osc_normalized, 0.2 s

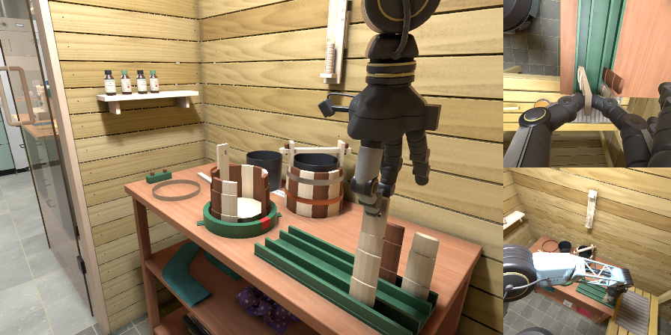R 251 -755 998, 8 -6 -100, 80 -59 10, 3, tips 0 -14 175, 30 111 168, 0 12 177, -30 111 167. Camera -203 -622 1191, 94 14 -31, 14 -99 0

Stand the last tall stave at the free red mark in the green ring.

[0.090, 0.074, 0.152, -0.001, -0.001, 0.132, 1.00, 0.000, 0.000, 0.000, 0.000, -0.031, 0.020, 0.000, 0.000, 0.000, 0.000, -0.029, 0.018]
